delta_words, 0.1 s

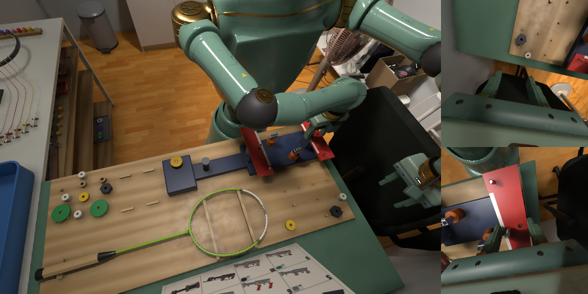R 357 632 414, 1 100 0, 96 -1 27, 52. L 477 541 173, 0 100 0, -27 0 96, 53. Base. Camera 733, 3 87 49, 100 -3 0

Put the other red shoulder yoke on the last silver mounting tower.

R left 1 down 1 open 14 L right 0 B500500500
